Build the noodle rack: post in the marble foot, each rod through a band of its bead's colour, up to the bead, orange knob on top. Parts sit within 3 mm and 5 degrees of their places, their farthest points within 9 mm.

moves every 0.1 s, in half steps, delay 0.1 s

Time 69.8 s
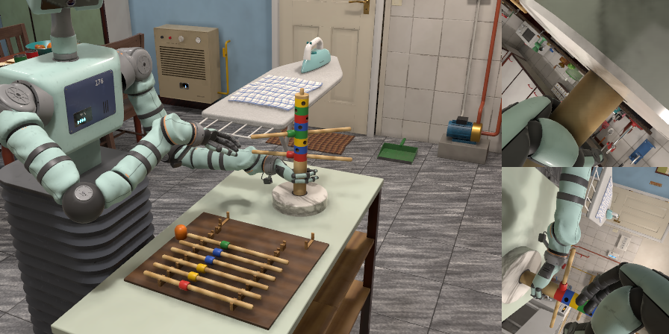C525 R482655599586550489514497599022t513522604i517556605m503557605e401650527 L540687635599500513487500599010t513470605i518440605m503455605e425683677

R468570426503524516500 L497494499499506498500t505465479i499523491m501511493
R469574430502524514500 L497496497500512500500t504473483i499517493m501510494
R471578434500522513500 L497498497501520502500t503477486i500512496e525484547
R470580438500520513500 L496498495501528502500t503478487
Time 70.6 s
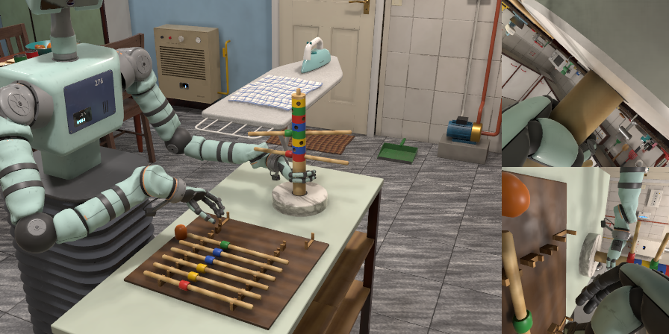C525 R470689570567566467545500590022t513522604i517556605m503557605e374665520 L540687632598500482518499598000t513459600i517451602m503462601e432680687

R492518488501504502500 L494496494500538500500
L494496494500538500500
L494496494500538500500e543476491
L494498494500536500500e546476481
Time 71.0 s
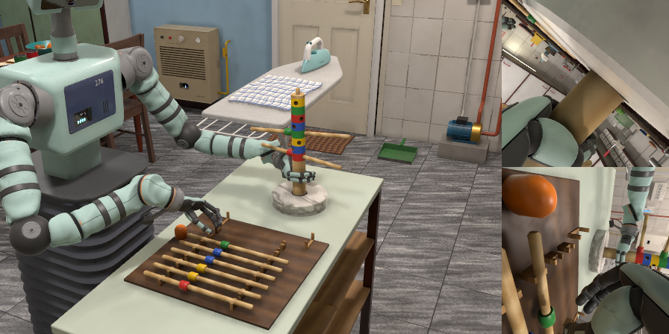C525 R469693568566567465547500588022t513522604i517556605m503557605e371667521 L539687629590499456544499590000t514459600i517451602m503462601e440676688

L494498494501534502500e548474479
L494500494501532502500t503478487e547472477
L494504495500524500500e539476477
L495506497500516500500
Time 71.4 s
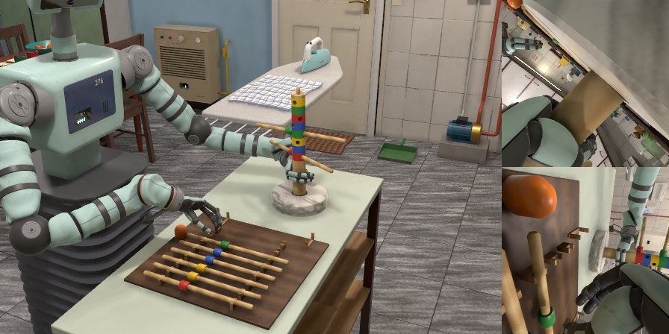C525 R469693568566567465547500588022t513522604i517556605m503557605e371666521 L538687627575500434566500575000t513459600i517451602m503462601e451669683

hold
L496502501t503479488i500513495e503500489
L496500501e499504490
L494496502e499504496
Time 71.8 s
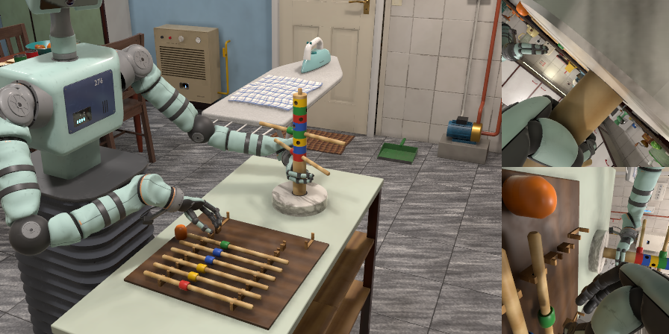C525 R468693568566567465547500588022t513522604i517556605m503557605e371666521 L538688626573500432568500573000t513459600i517451602m503462601e453668682

Le500502500
hold
hold
hold
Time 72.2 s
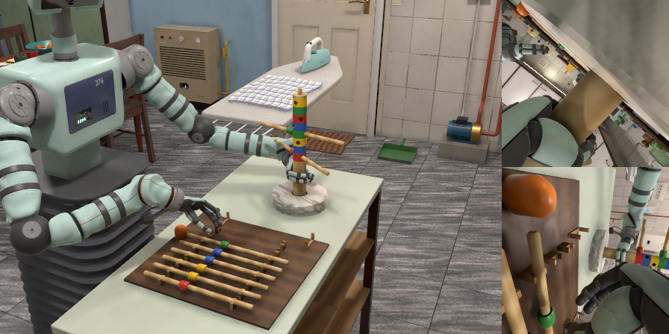C525 R469693568565567465547500588022t513522604i517556605m503557605e371666521 L538688626573500432568500573000t513459600i516451602m503462601e452668681

hold
L496496501500500500500
R498498501
hold
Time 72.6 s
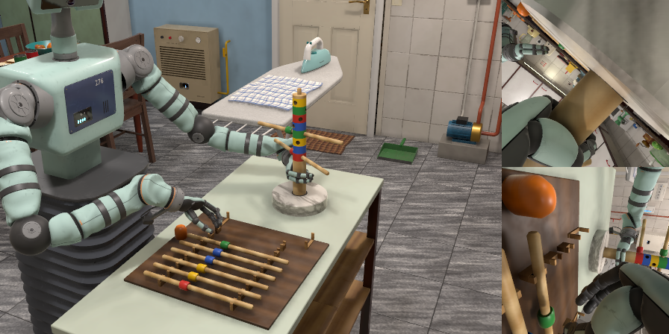C525 R469693568566567465547500588022t513522604i517556605m503557605e371666521 L538687626573500431569500573000t513459600i516451602m503462601e452668681

Lt502479488
hold
Lt501483491i500510496
R498504501 Lt500493497i500504498m500501499
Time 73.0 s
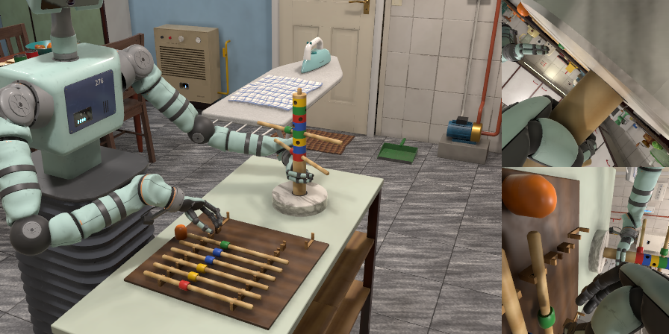C525 R469693568566567465547500588022t513522604i517556605m503557605e371666521 L538687626573500431569500573000t513459600i516451602m503462601e452668681

R498514501 Lt500501500i500499500m500499500
R500526500 Lm500498500
R500534500 Lt500501500i500498501m500497501
R499536498 Lt500501500i500498501
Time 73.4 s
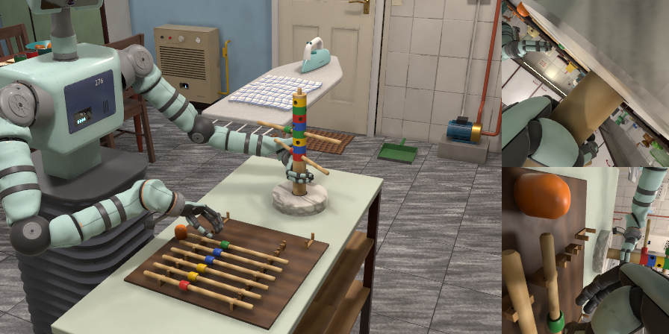C525 R469698568565567465547500588022t513522604i517556605m503557605e370667522 L538687626573500432568500573000t513462601i516449602m503461601e452668681

R499532498 Lt499506501i500494501m499493501
R500518500e518476478 Lt499518503i500484502m499482502
Re544440448 Lt499524503i501479502m500476502
Re558420444 Lt500518502i501484501m501483502
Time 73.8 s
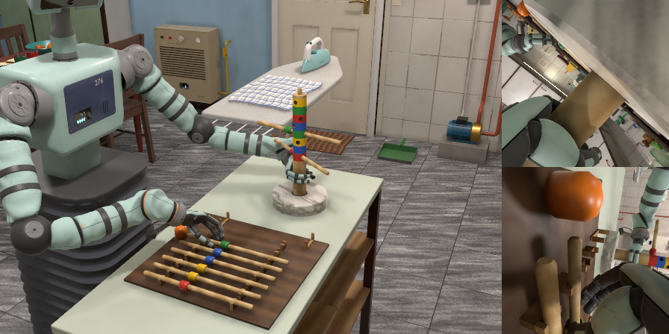C525 R469704568566567465547500588022t513522604i517556605m503557605e371667521 L538687627573500432568500573017t513473603i516438604m502448603e452669682

Re561416454 Lt500508501i501496501m501493502
Re563414466 Li501503500
Re566412477 Li500506500
Re568412489 Li500505500
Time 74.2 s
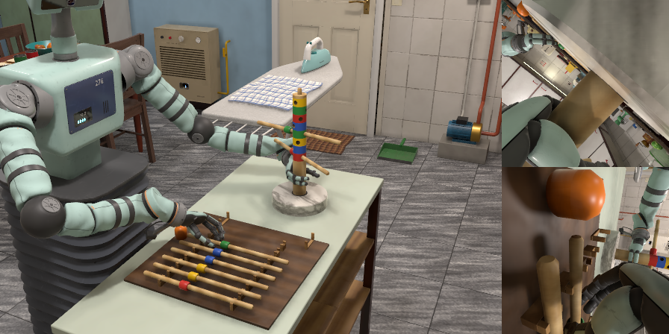C525 R470704568566566465547500588022t513522604i517556605m503557605e383650511 L538687626573500432568500573039t513485604i518430605m503437605e452669682

R496498501e570412501 Li500505500
Re572412515 Li500504500
Rt500502500e572414528
R497500499t500506500i500496500m501496500e550442526
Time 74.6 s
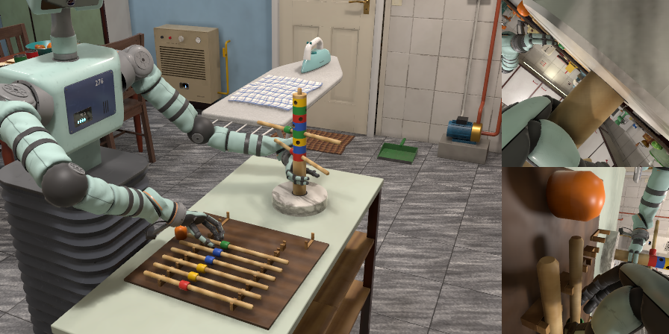C525 R469703568566566465547500588022t513522605i517556605m503557605e398631511 L538687626573500432568500573036t513485604i518436605m503437605e452669682

R497504499e521478514
Rt500505500i500496500m500496500
Rt500505500i500496500m500496500
Rt500504500i500496500m500496500
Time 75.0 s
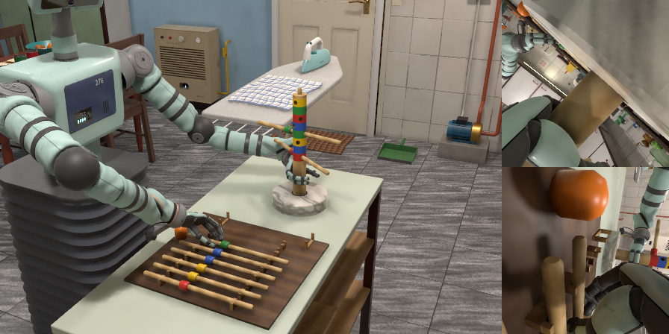C525 R469704568566567465547500588012t513528605i517552605m504553605e404624515 L538688627573500432568500573036t513485604i518436605m503437605e452668682

R498498501t500504500i500495500m500496500
Rt500500499i500501500m500496500
Rt500504499i500498499m500500499
R497494499499500496500t500506498i500497499 L496496501
R497488499497500490500 L494496502
